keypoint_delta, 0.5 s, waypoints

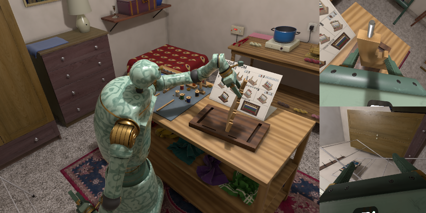R -569 1159 873, -69 -41 60, -4 85 53, 110. L 388 707 1147, 56 81 -18, -31 0 -95, 72. Base. Camera 1767, -4 56 83, 100 7 0

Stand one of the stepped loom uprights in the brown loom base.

R500500500 L610548524494460457532462414 B500500500
